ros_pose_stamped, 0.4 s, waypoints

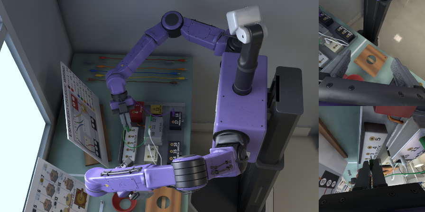R 495 16 107, -26 55 -79, -91 -42 1, 10. L 361 323 249, -59 -39 -71, -55 83 0, 94. Base. Camera 164 906 1624, 11 -55 -83, -99 -15 -3
right_pose: {position: {x: 0.4946, y: 0.0161, z: 0.1067}, orientation: {x: -0.797, y: 0.511, z: 0.274, w: 0.170}}
right_gripper: {position: 0.0105}
left_pose: {position: {x: 0.3615, y: 0.3233, z: 0.2489}, orientation: {x: 0.266, y: -0.884, z: 0.111, w: 0.367}}
left_gripper: {position: 0.0940}
base: {forward: 0.0000, left: 0.0000, turn_left: 0.000}

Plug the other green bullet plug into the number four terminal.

right_pose: {position: {x: 0.4932, y: 0.0191, z: 0.0876}, orientation: {x: -0.798, y: 0.510, z: 0.271, w: 0.170}}
right_gripper: {position: 0.0005}
left_pose: {position: {x: 0.3610, y: 0.3227, z: 0.2493}, orientation: {x: 0.264, y: -0.886, z: 0.109, w: 0.366}}
base: {forward: 0.0004, left: 0.0000, turn_left: 0.001}
